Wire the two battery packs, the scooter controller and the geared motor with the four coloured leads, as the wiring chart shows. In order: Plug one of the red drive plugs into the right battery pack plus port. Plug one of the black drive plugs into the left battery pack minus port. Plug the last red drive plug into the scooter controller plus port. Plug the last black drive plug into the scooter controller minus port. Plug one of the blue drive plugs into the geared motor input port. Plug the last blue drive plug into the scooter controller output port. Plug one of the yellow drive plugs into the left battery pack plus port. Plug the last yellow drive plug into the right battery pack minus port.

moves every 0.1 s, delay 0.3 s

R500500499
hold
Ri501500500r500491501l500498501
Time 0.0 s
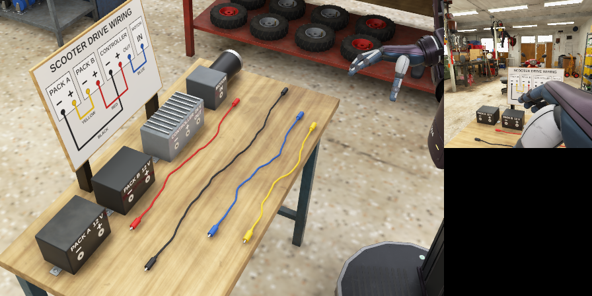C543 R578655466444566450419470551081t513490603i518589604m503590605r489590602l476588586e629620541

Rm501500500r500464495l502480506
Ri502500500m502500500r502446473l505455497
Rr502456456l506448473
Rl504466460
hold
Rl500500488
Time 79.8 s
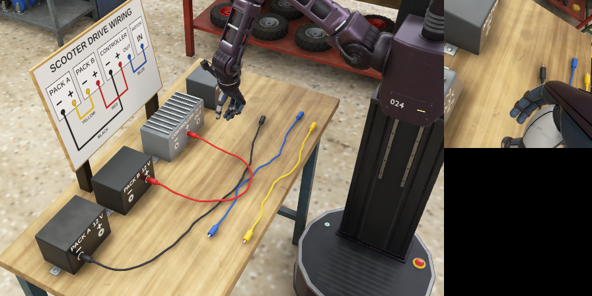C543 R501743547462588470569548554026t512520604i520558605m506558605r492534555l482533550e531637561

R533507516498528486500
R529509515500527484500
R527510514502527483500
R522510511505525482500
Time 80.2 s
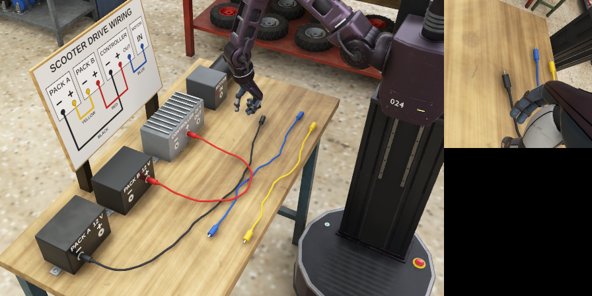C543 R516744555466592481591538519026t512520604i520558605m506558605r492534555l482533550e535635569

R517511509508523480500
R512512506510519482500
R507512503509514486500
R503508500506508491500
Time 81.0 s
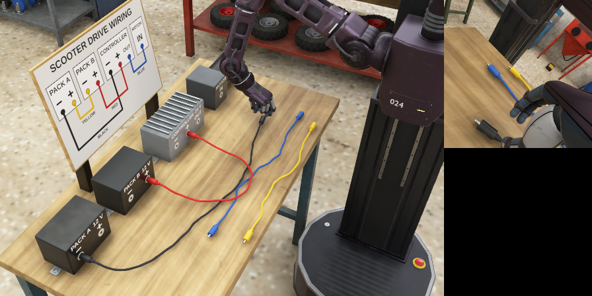C543 R529752563502600506595500469026t512520604i520558605m506558605r492534555l482533550e529647572

R500500500
R502507504
R503515508500499500500
R503521508
R502523505
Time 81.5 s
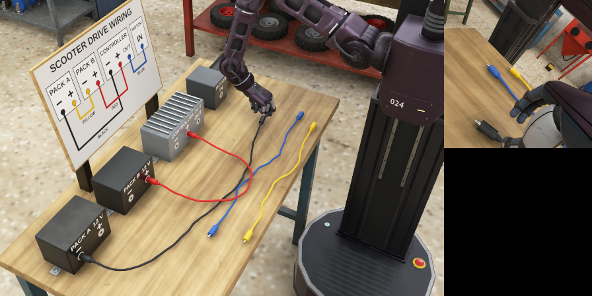C543 R529752563502600506595500469026t512520604i520558605m506558605r492534555l482533550e528648572

R502520502
R502514500
R501507500
hold
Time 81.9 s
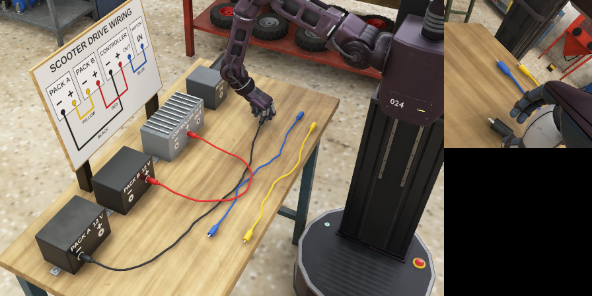C543 R530760566503600506595499470026t512520604i520558605m506558605r492534555l482533550e526654574

hold
hold
hold
hold
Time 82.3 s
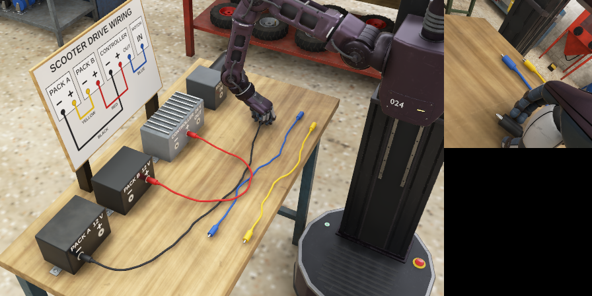C543 R530764567502600506595499470026t512520604i520558605m505558605r492534555l482533550e525658574

R500500499
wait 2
Rt500504500i500496500m500496500
hold
Ri500496500m500495500
Rt500503500i500496500m500495500
Rt500503500i500496500
hold
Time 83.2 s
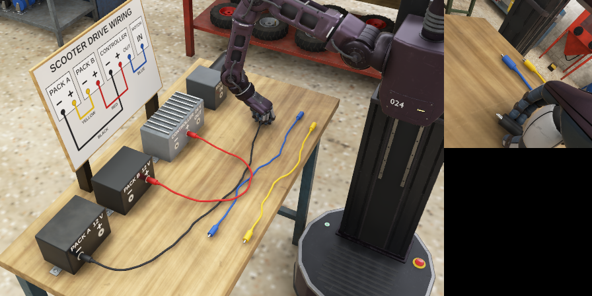C543 R530764567502600506595499470019t512524604i520555605m506555605r492534555l482533550e525658574

Rt500501500i500500499m500499500
Rt501505498i500498499m500498499r500500499l500500499
Rt501510497i499496499m499496498r500500497l500500498
Rt501510497m499495498l501500498
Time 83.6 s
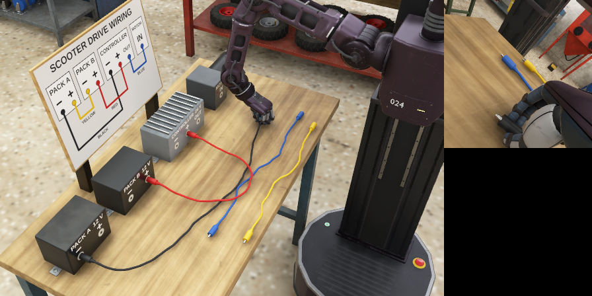C543 R530764567502600506595499470014t512525604i520552605m506552605r492534555l482533550e525658574

R500499499i499495498l501500498
R499491497m500495498r500500498l501500498
R498482494500499502500t501509497i500495498r500500498
R495476489496496506500i500495499r500500498l500500498
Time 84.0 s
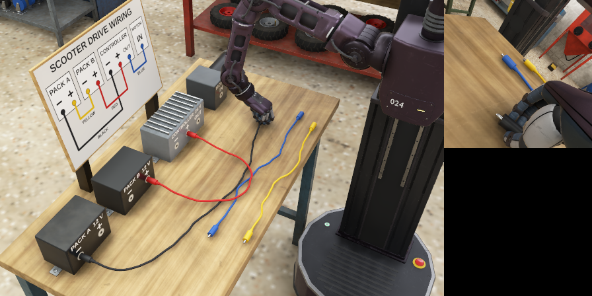C543 R530764567502600506595499470012t513527604i519552605m505551605r492534553l482533548e525658574

R491476484493491511500r500500498l500500498
R487478480490486516500
R484482476490482519500r500500498l500501498
R481485472491479520500
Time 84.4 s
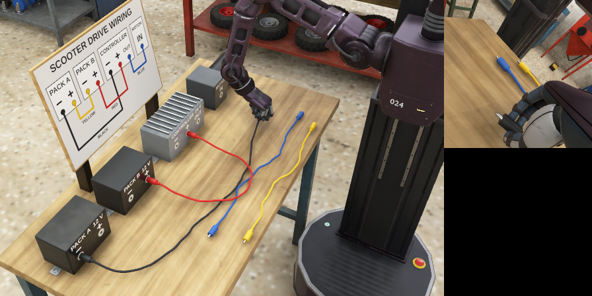C543 R528757564497600502596504473012t513527604i520551605m505551605r492534551l483533546e527652573

R479488469495478519500
R476490466498477517500r500501499l500501499
R474492465501476515500
R472495463503476513500e489495462
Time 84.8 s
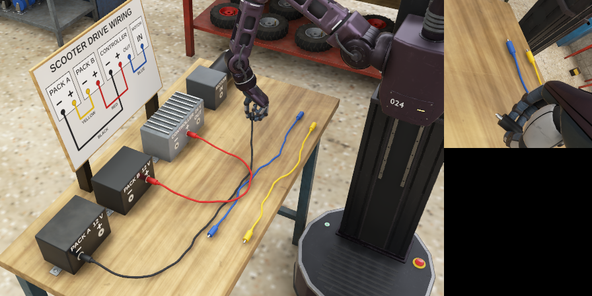C543 R520750553473595486596527497012t513527603i520551605m505551605r492534549l482534544e532642572

R470498463505475512500e488498457
R470501462506474510500t500509498r499501499
R470502464506474509500
R469505467504474508500
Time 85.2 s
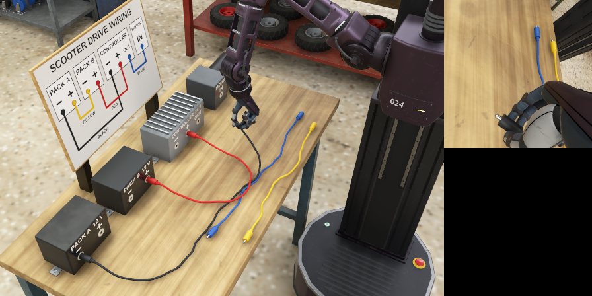C543 R509747539461589477585545528012t513527603i520551605m505551605r492535548l482535543e530638561

R468509470503473507500
R470513476500474506500
R473515483497477506500
R479515491495482505500t502510497r500501500
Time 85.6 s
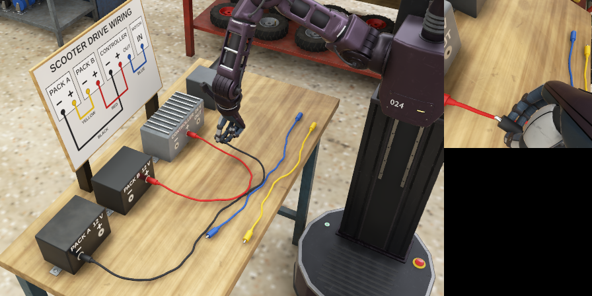C543 R496749524461586468562550560012t512527604i520551605m505551605r491535547l482535543e525641545

R486514498496489504500
R494509501498495502500
R499503501499498501500
R501499500
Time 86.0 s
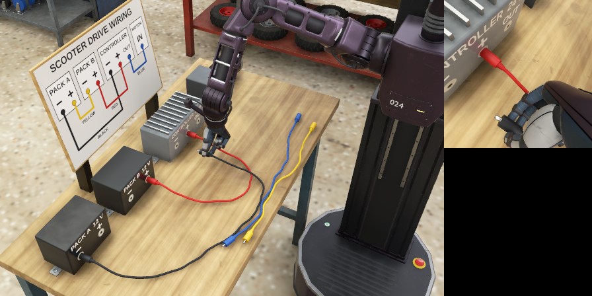C543 R486755517466583455539556573012t512527604i520551605m505551605r491536547l482535543e520649543

hold
hold
hold
hold
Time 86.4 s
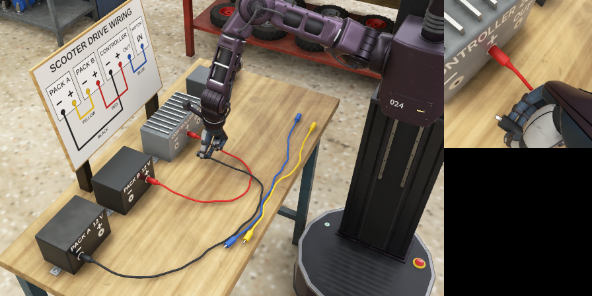C543 R485756518467582453536557574012t512527604i520551605m505551605r491536547l482535543e519651544

R502499500
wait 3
R490499506500502499500
R480499511499504499500
R474499514499504499500
R474499514499503499500
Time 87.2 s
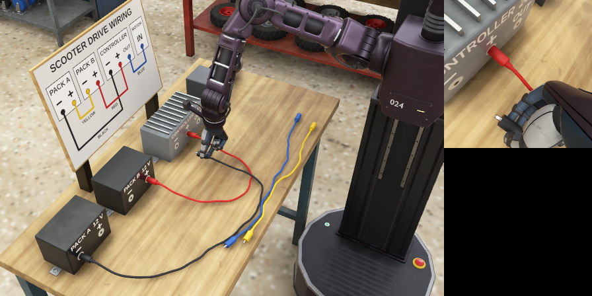C543 R485756518467581453536557574012t512527604i520551605m505551605r491536547l482535543e520651544

R480499511
R487499507500501500500
R493499504
R496499503
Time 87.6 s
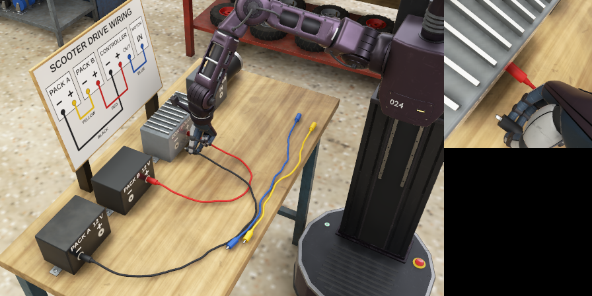C543 R475756523466582453540557571012t512527604i520551605m505551605r491536547l482535543e518657551

R497499502
R497500501
hold
Rt503510497
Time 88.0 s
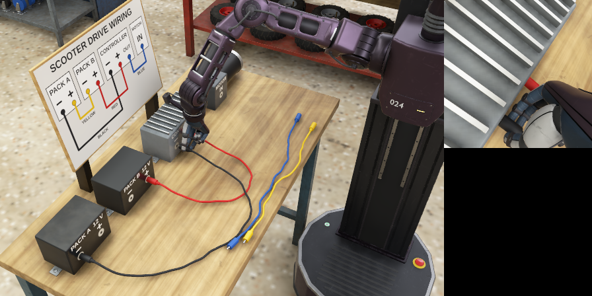C543 R471756525466582453541557571012t512527604i520551605m505551605r491536547l482535543e518660553

R500499501
hold
hold
R500499500
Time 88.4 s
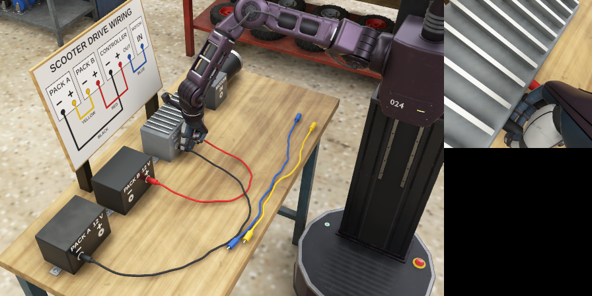C543 R470756525466582453541557571012t512527604i520551605m505551605r491536547l482535543e517660553

Rt505520492i498490496m500491496l500500501
Rt507533482i497483492m499484492r500500501
Rt508538477i497480491m499481490
Ri497479490m498480489r500500499
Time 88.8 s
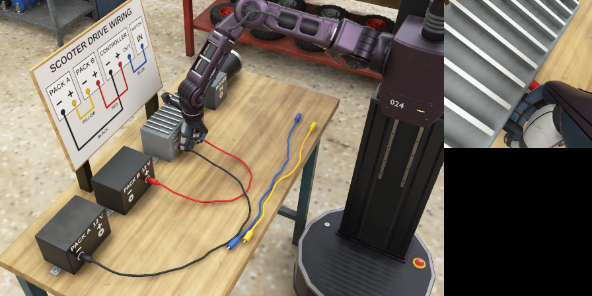C543 R470756525466582453541557571012t512527604i520551605m505551605r491536547l482535543e518660553

Rt508538477r500500499l500500499
hold
Rt508538476m499482490
hold
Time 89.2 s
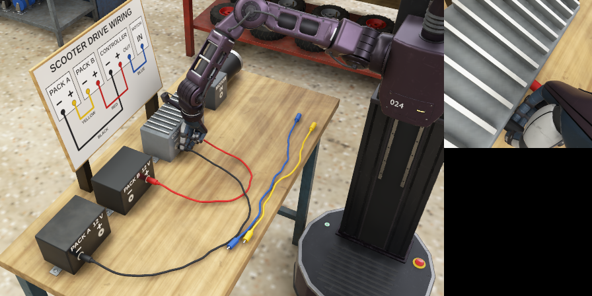C543 R470756525466582453541558571010t512528604i516550604m505550604r491536548l482535544e518660553

R499499502
R496499503
R495499503
R494499503
R494500504
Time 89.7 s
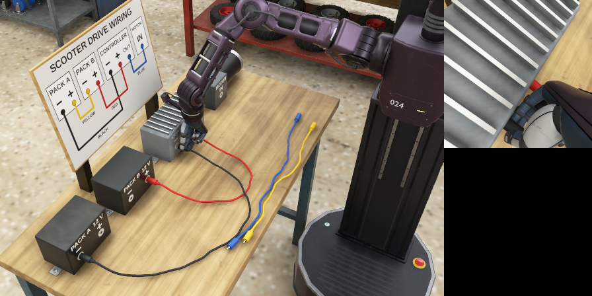C543 R470756525466582453541557571010t512528604i516550604m505550604r491536547l481535543e517660553

R493500504
R492499504
hold
R496499502t508537477m499481489
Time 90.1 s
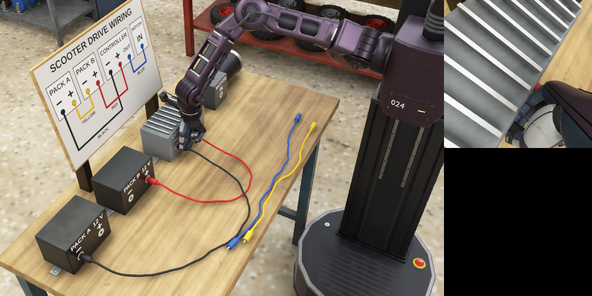C543 R469756526466582453541557571009t511528603i516550605m505550604r491536547l481535543e517662553

R500499501
R500499501
R500499501
hold
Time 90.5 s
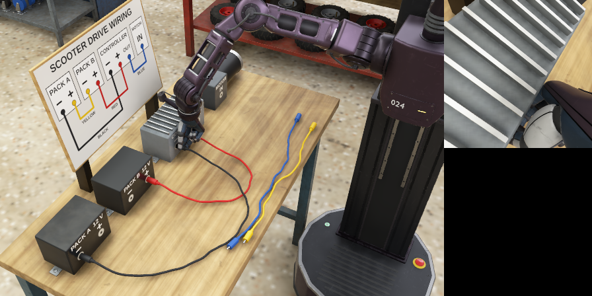C543 R468756526467582453541557571009t510529603i516550605m505550605r491536547l481535543e517663554

hold
R502498500
R504498499
R504498499
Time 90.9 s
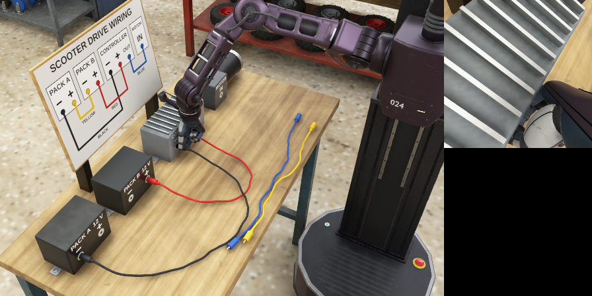C543 R468756526466582453541557571009t510528603i516550605m506550605r491536547l481535543e517662554

Rt505530485i500484493m498485492
Rt501511496i500495498m499495498
Rt500499500i500501500m501501500
Rt500497500i500503500m502503500
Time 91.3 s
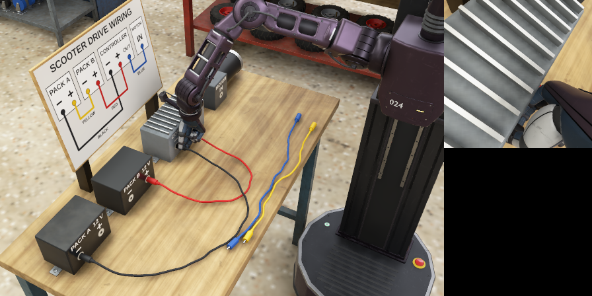C543 R468756526466582454541557571010t511528603i517550605m506550605r491536547l481535543e517661553

R503499499t500496500i499505500m501505500
Rt500495500i501507500m500506500r500500501l501499503
Rt501496500i501504500m500504500r500498505l500499503
Ri503501500r500499504l501499505
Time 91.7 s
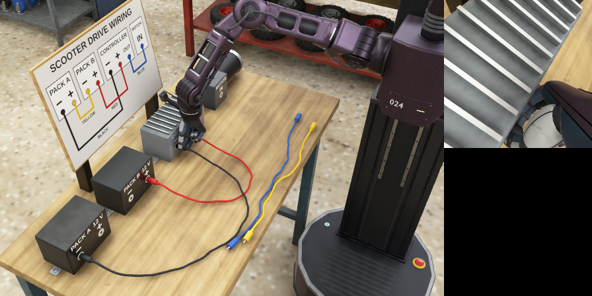C543 R469756526466582454541557571015t511525604i517553605m505553605r491536547l481535543e517661553

Rt501500500
R503499499t501500501r500499503l500500502
R504498498l500500501
R504498498r500499503l500500501
